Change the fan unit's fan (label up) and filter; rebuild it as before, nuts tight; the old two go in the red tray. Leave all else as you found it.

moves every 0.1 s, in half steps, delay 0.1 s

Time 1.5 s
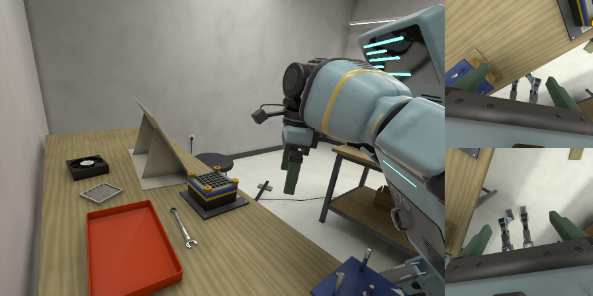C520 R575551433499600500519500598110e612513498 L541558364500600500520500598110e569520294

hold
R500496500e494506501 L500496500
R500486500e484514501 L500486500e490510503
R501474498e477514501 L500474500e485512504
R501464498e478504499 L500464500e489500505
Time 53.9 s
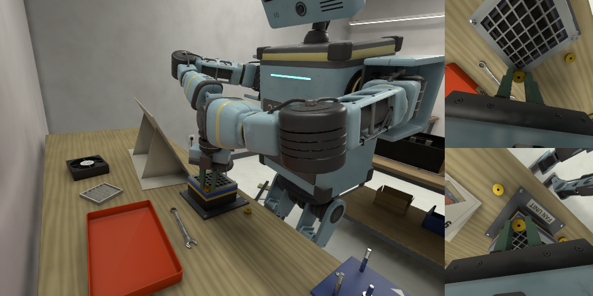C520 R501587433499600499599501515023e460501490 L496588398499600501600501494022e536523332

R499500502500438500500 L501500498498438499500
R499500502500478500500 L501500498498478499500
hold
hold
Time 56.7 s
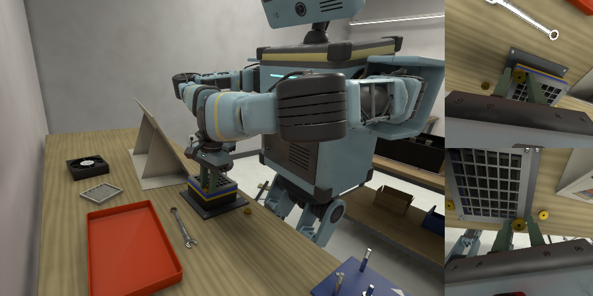C520 R501587433499600499432500573029e461523498 L496588397500600500449500586030e533511333

R500500500500604500500 L500500500500604500500
R500502500500604500500e505518504 L500502500500604500500
R500500500500602500500 L498500499500602500500
R500500500500602500500 L500500500500602500500
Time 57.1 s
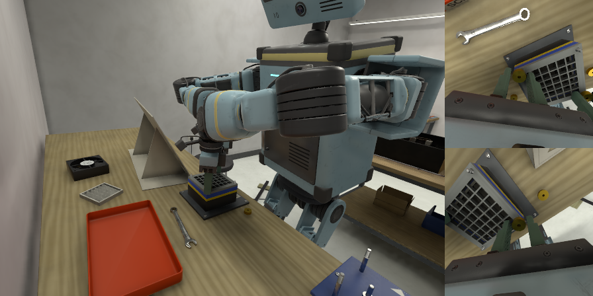C520 R501587433499600499493501600029e462527499 L496588397500600500515500599030e533510333

R500502500500602500500 L500500500500602500500
R500500500500588500488e505516504 L500500500500588500488e498490503
R500500500500518500500 L500500500500518500500
R500500500500440500500 L500500500500440500500
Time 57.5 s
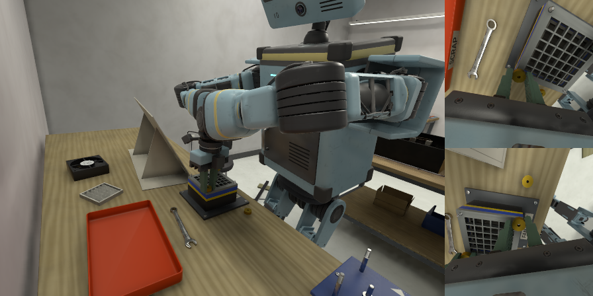C520 R501587433500600499551501586023e463531500 L496588397500600501568500573023e533508334

R500500500500404500500 L500500500500404500500
R500500500500396500500e493474492 L500500500500398500493
R500500500500396500494 L500500500500396500504
R500500500500396500500 L500500500500396500500
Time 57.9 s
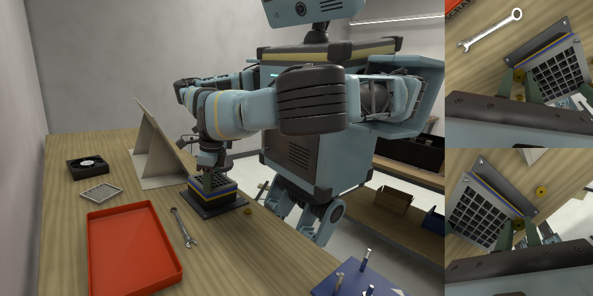C520 R501587433500600500479500598022e461526499 L496588397500600501500499600022e533510333

R500500500500396500500e495476494 L498500499500396500500
R500500500500396500500 L498500499500396500500
R500500500500398500500 L500500497501396498500e501502498
R500500500500398500500 L500500497501396498500
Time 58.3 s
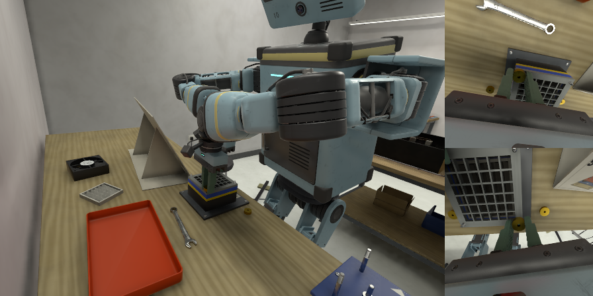C520 R501587433499600500422500563022e461523498 L496588398500600500437499578022e534511333

R500500500500396500500 L500500497500396500500
R500500500500396500500e496476495 L500500497498396499500
R500500500500396500500 L500498497498396499500
R501500498500396500500 L500498497498398499500
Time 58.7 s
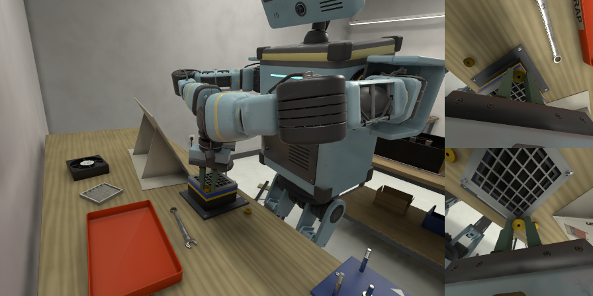C520 R501587433499600499402499481022e460517496 L496588398500600501400500502022e534513333

R501500498500396500500 L501498498498398499500
R501500498501398498500e498476493 L501498498500396500500
R501500498501398498500 L501498498500396500500
R501500498500398500500 L501498498500398500500
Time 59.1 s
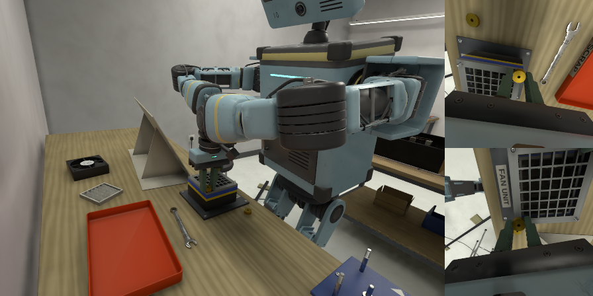C520 R501587433499600499436499423022e460514495 L496588398500600501421500438022e534514333

R500500500500396500500 L501498498500398500500e501504498
R501500498500396500500 L501498498501396498500
R500500500500398500500e499476492 L501498498501396498500
R500500500501398498500 L501498498500396500500
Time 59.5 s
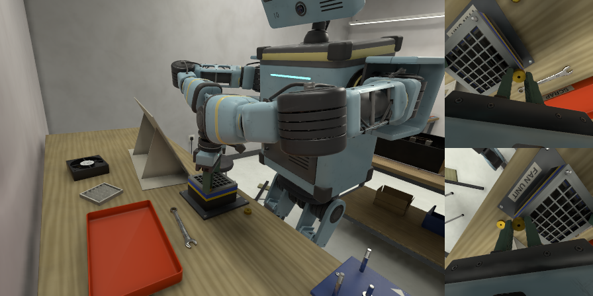C520 R501587433499600499518499402022e459509493 L495588397500600501497501400022e535517332

R502500501501396498500 L501498498500398500500
R500500500500396500500 L503498500501398498500
R500500500500398500500e501480491 L503498500501396498500e503506500
R500500500500398500500 L503498500500396497500
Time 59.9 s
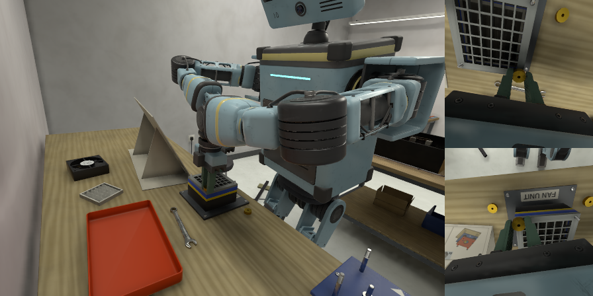C520 R501587433499600499576500435022e459506492 L496588397500600501560501420022e535519332

R500500500500396500500 L503498500498398499500
R500500500500396500500 L503498500500398500500
R500500500500396500500e501478491 L503498500501396498500
R500500500500404500500 L501498498501402498500
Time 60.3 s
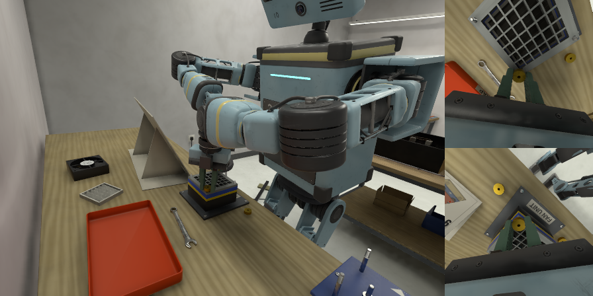C520 R501587433499600499600501507022e460502490 L496588397500600501599501485022e536521332

R500500500501440498500 L500500500500440500500
L500500500498480499500
hold
R500500500500500500500 L500500500500500500500
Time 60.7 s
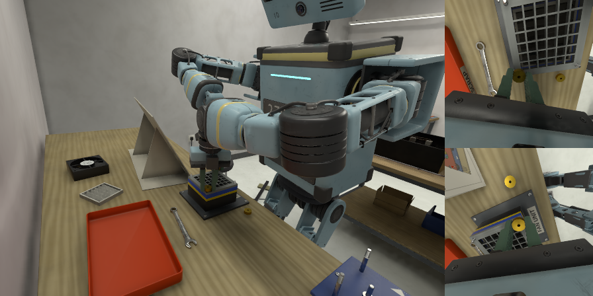C520 R501587433499600499591501542022e460499489 L496588397500600500598500522022e536523332

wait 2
R500500500500544500510 L500500500500544500510
R500500500500586500508 L500500500500586500508
R500500500500600500500 L500498500500602500500e496480499
R500500500500602500500 L500498500500602500500
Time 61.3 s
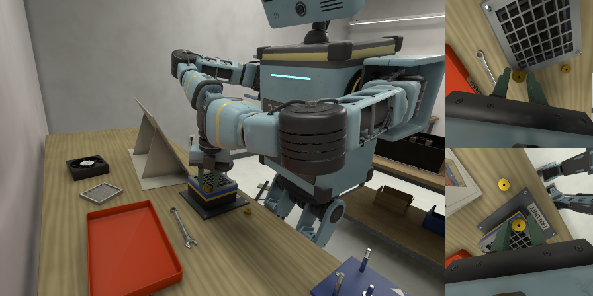C520 R501587433499600499599501512030e460501490 L496588397500600500600500490030e536522332

R500500500500604500500e500514507 L502500501500602500500
R500500500500604500500 L500500500500604500500
R500500500500602500500 L500500500500604500500
R502502501500602500500 L500502500500602500500
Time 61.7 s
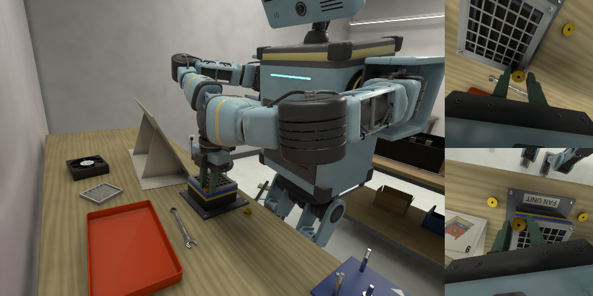C520 R501587433500600499579500439030e460505492 L496587397500600500564500423030e535518332

R500500500502604501500 L500500500500602500500
R500500500502604501500e500514503 L500500500500604500500e497484500
R500500500500602500500 L500500500500604500500
R500500500499602502500 L500500500500602500500
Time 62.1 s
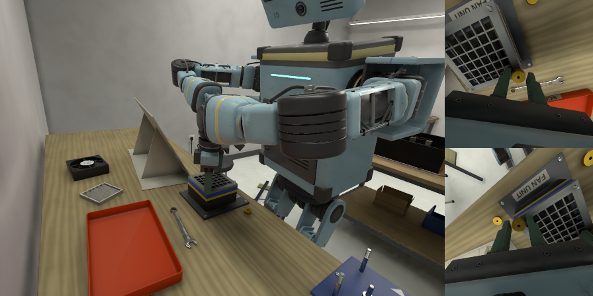C520 R501587433499600500503500400030e460510494 L496588397500600500482500402030e535515332

R500500500500602500500 L500500500500602500500
R500500500500602500500e499516504 L500500500500602500500
R500500500500604500500 L500500500500604500500
R500500500500604500500 L502500501501604498500e499488502
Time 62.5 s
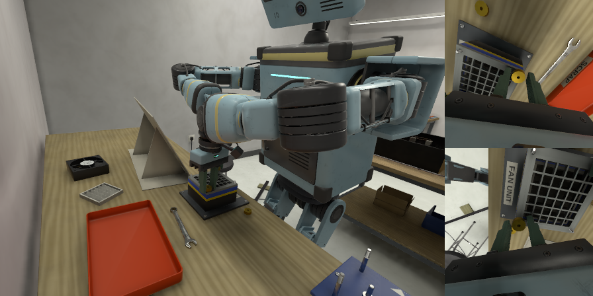C520 R501587433499600499433499426030e459514496 L496588397500600500419500442030e534514332

R500500500500602500500 L499498502500602500500
R500500500500602500500 L497500500502602501500
R500502500500604500500 L501502498500604500500
R500500500500604500500e500516503 L501500498500604500500
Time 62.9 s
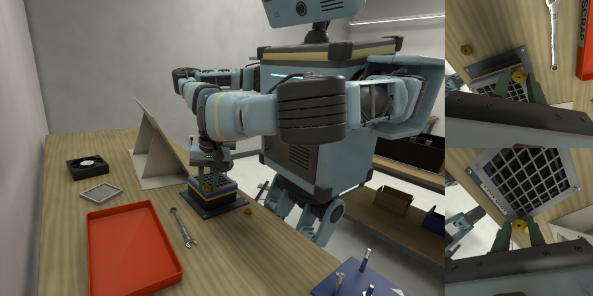C520 R501587433499600499401499485030e460518497 L496588398500600501400500506030e534513333

R502500501500602500500 L500500500500602500500
R500500500500602500500 L500500500500602500500e498488503
R500498500500602500500 L499498502500604500500
R500500500500604500500 L500500500500604500500
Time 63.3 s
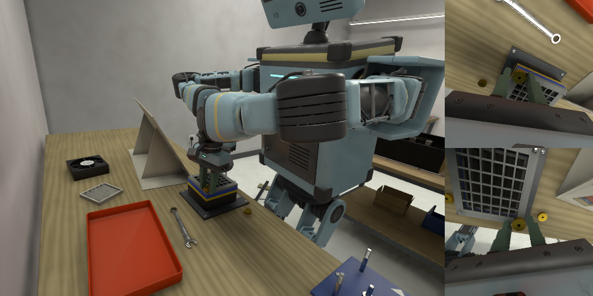C520 R501587433499600499425500566030e461523498 L496587397500600501441499580030e533510333

R500502500500604500500 L501502498500602500500
R500500500500602500500e503516502 L500500500500602500500
R500500500500602500500 L500500500500604500500
R500500500500602500500 L500500500500604500500
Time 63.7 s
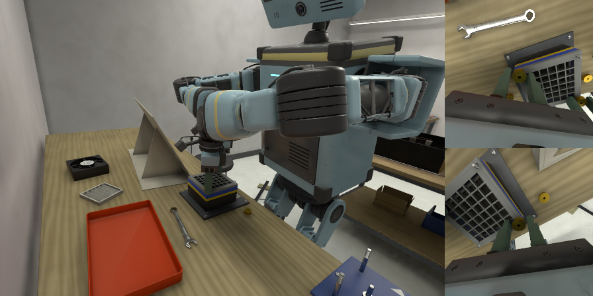C520 R501587433499600499484501599030e462526499 L496588397500600500505499600030e533510333

R500500500500604500500 L500498500500602500500e499488502
R500500500500590500488 L500500500500588500488
R500500500500516500500 L500500500500516500500
R500500500500438500500e495482496 L500500500500440500500
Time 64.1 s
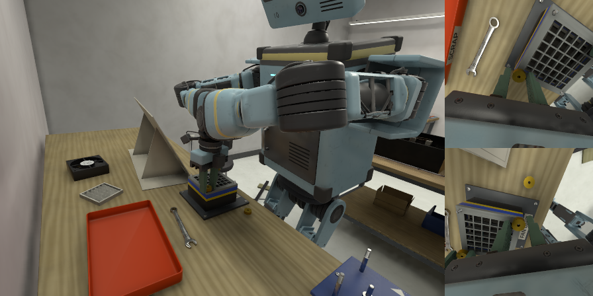C520 R501587433499600499554501584030e463531500 L496588397500600500571500571028e533508334

R500500500500402500500 L500500500500404500500
R500500500500398500500 L500500500500396500500
R500500500500398500494e495476494 L500500500500396500494
R500500500500396500500 L500500500500396500500
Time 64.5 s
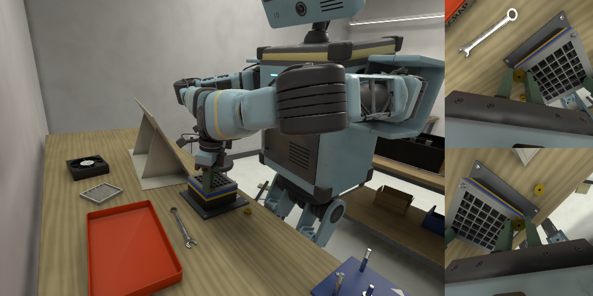C520 R501587433499600499489501599022e462526499 L496588397500600501510499600023e533510333

R500500500500396500500 L500500500500396500500
R500500500500396500500 L500500500500396500500e500502500
R500500500500398500500 L498500499500398500500
R500500500500398500500e496476492 L500500497500398500500
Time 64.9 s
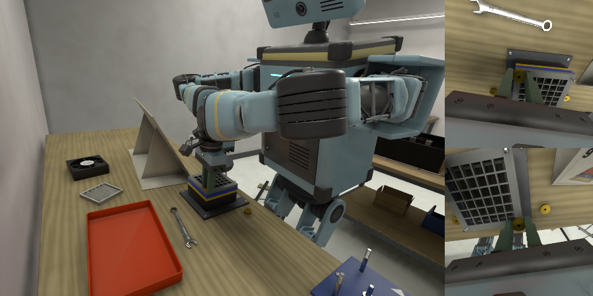C520 R501587433499600499429500570022e461523498 L496588398500600501445499583022e534511333

R500500500500396500500 L500500497500396500500
R500500500500396500500 L500500497500396500500
R500500500500398500500e498478493 L501500498501396498500
R500500500500396500500 L501500498501396498500
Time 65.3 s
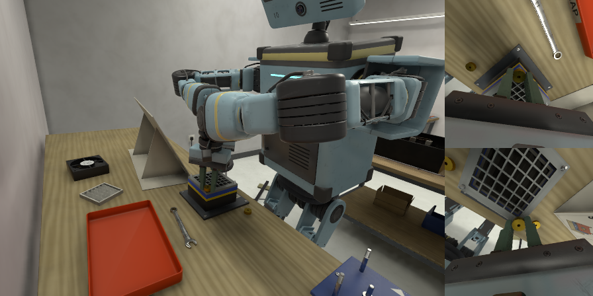C520 R501587433499600499400499500022e460518497 L496588398500600500402500521022e534512333

R500500500500396500500 L501500498500398500500
R500500500500398500500 L501500498498398499500e500502500
R500500500500398500500 L501500498498398499500
R500500500500398500500e497476490 L501500498500396500500
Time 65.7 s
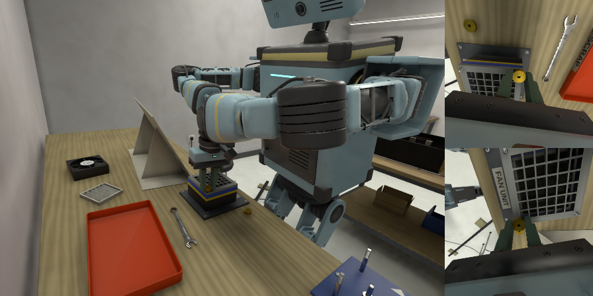C520 R501587433499600499429499430022e460514496 L496587398500600501416500446022e534514333

R500500500500396500500 L501500498501396498500
R500500500500396500500 L501500498501396498500
R500500500500396500500 L501500498500396497500
R500500500500396500500 L501500498500396497500e502504501
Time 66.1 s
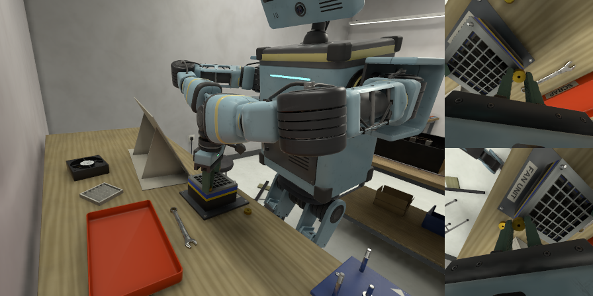C520 R501587433499600499508499400022e459509494 L495587397500600501487501401022e535517332

R500500500500396500500 L501500498500396500500
R500500500500398500500e503476490 L501500498500398500500
R500500500500398500500 L503500500498398499500
R500500500500396500500 L503500500498396499500
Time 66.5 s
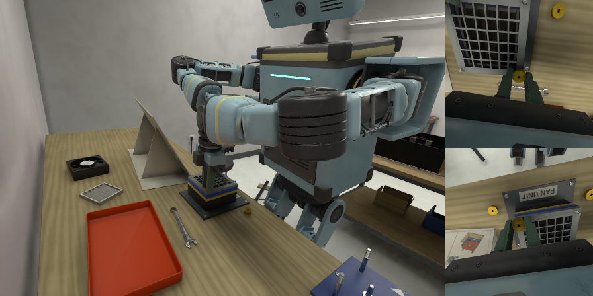C520 R501587433499600499576500435022e460504492 L496587397500600501560501420022e535518332

R500500500500398500500 L502500501500398500500
R500500500500398500500 L500500500501398498500
R500500500500396500500e501478488 L500500500501396498500
R500500500500404500500 L500500500500404500500e500508500
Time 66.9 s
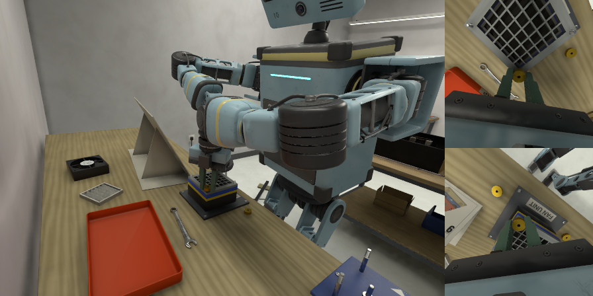C520 R501587433499600499600501507022e460500490 L496587397500600501599500485022e536522332

R500500500500440500500 L500500500500440500500
hold
hold
R500500500500500500500
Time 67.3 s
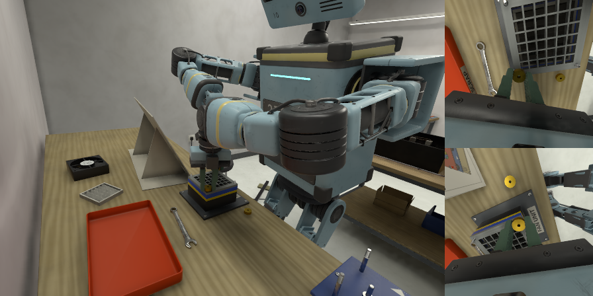C520 R501587433499600499591501542022e460499489 L496587397500600501598500522022e536522332

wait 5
R500500500500542500510 L498500499500542500510
R500500500500586500508 L498500499500586500508
R500500500500602500500 L500500500500602500500
R500500500500604500500 L502500501500604500500
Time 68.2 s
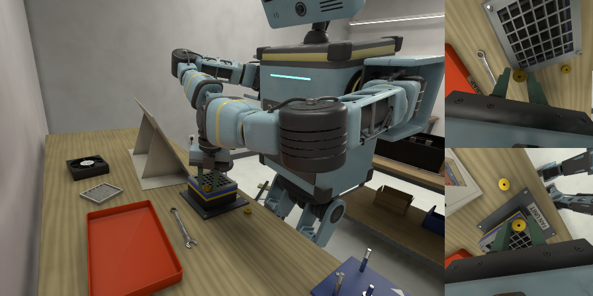C520 R501587433499600499599501512030e460501490 L495587397500600501600500491031e536521332

R500500500500604500500 L500500500500604500500e496482502
R500502500500602500500 L500500500500602500500
R500500500500602500500e499514504 L500500500500602500500
R502500501500604500500 L499500502500604500500
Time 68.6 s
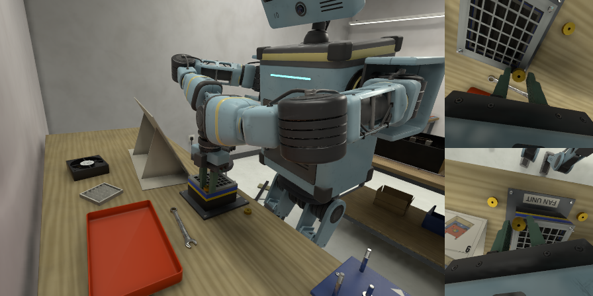C520 R501587433499600499573500431030e459506493 L496587397500600500557500418030e535518332

R500500500500604500500 L500500500500604500500
R500500500500604500500 L500500500500604500500
R500500500500602500500e502514504 L500500500502602501500e499486502
R500500500502602501500 L500500500502602501500
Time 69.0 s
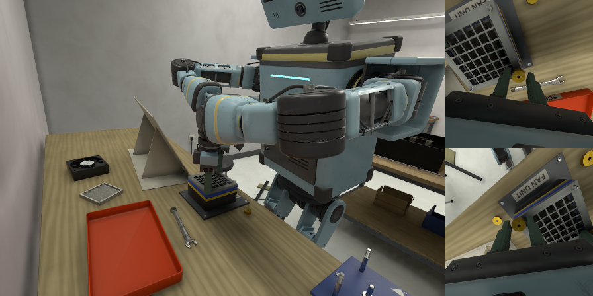C520 R501587433499600499513499401030e459509494 L496587397500600500492500400030e534516332

R500500500500604500500 L500500500500604500500
R500502500500604500500 L502502501500604500500
R500500500500602500500 L500498500500604500500
R500500500500602500500e501514506 L500500500500602500500
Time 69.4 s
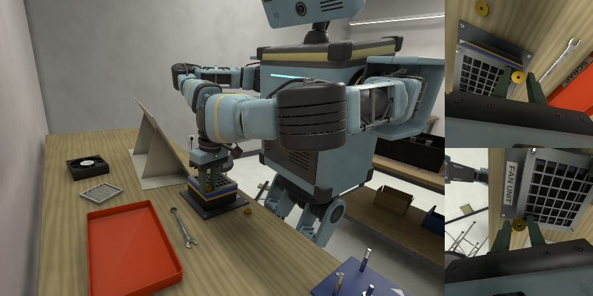C520 R501587433499600499440499420030e460513495 L496588397500600501424500435030e534514333

R500500500500602500500 L500500500500602500500
R500500500500604500500 L500500500500602500500e499486502
R500500500500604500500 L500500500500604500500
R500500500500602500500 L500500500500604500500
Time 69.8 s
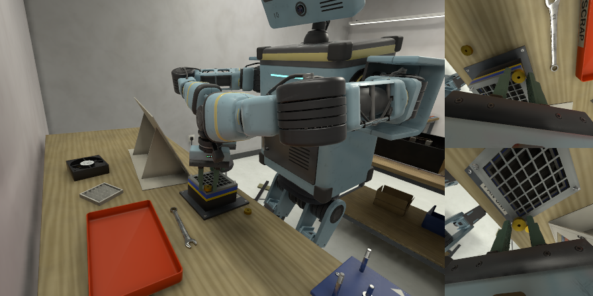C520 R501587433499600499401499485030e460517497 L496587397500600500400500506030e534512333

R500502500500602500500 L500500500500602500500
R500500500500604500500e502516504 L500500500502602501500
R500500500500604500500 L500500500500604500500
R500500500500602500500 L500500500500604500500
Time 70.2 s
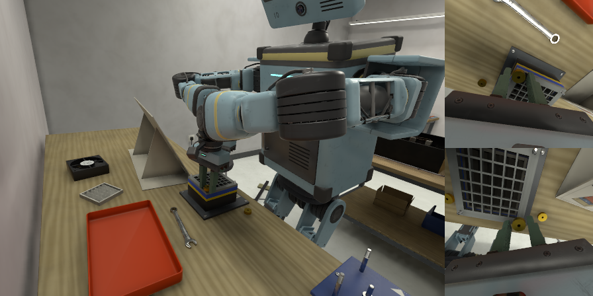C520 R501587433499600499425500567030e461523498 L496588397500600501441499581030e534511333

R500500500500602500500 L500500500500602500500e498488503
R500500500500602500500 L500500500500602500500
R500500500500604500500e505518504 L500500500500604500500
R500500500500604500500 L500500500500604500500
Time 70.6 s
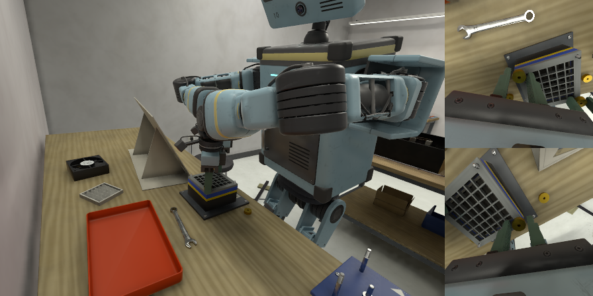C520 R501587433499600499483500599030e462526499 L496587397500600501504499600030e533509334

R500500500500602500500 L500500500500602500500
R500500500500588500488 L500500500500588500488
R500500500500518500500e500498500 L500500500500518500500
R500500500500440500500 L500500500500440500500
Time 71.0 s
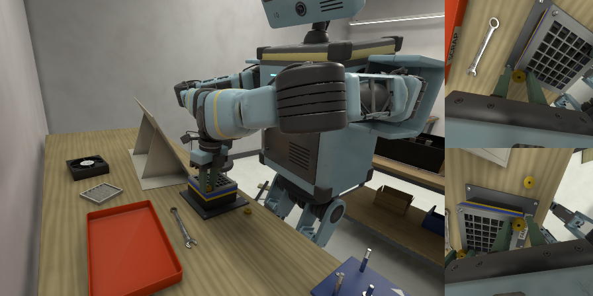C520 R501587433500600499554501584023e463531500 L496588397500600501570499571026e533509334

R500500500500404500500 L498500499500404500500
R500500500500396500493e493478492 L498500499500396500500e500500500
R500500500500396500504 L498500499500396500494
R500500500500396500500 L498500499500396500500
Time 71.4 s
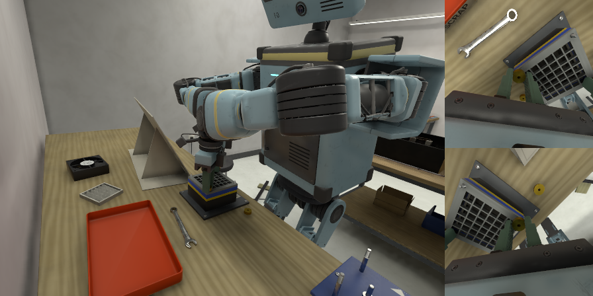C520 R501587433500600500499500600022e462527499 L496587397500600501520499598023e533509334

R500500500500398500500e495476494 L498500499500396500500
R500500500500398500500 L498500499500396500500
R500500500500396500500 L498500499500396500500
R500500500500396500500 L498500499500398500500
